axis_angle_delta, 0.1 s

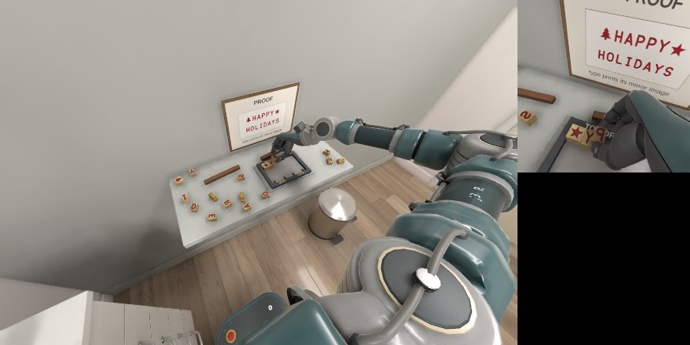R 509 -339 903, 2 49 -87, 100 -3 0, 10, tips 15 30 124, 16 65 125, 6 44 63, -10 42 56, -22 42 51. Camera 119 -43 1385, 56 -31 -77, -49 -87 0

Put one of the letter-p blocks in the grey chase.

position: -0.1 0.0 0.0; rotation: 0.05 0.22 -0.97 0.2; gripper: 0.0; thumb: 0.1 1.1 -0.3; index: 0.1 -1.1 -0.3; middle: 0.0 0.0 0.0; ring: 0.0 0.0 0.0; little: 0.1 -0.1 0.1
